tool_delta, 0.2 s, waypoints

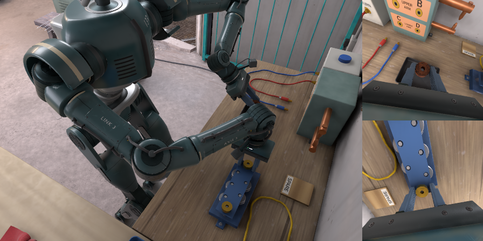R 195 705 488, 0 100 0, -86 0 52, 36. L 254 658 724, 66 71 -24, -35 1 -94, 35. Base. Camera 768, -1 72 70, 100 2 0

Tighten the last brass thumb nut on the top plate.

R500500501500500439500 L500500499499500501465 B500500500
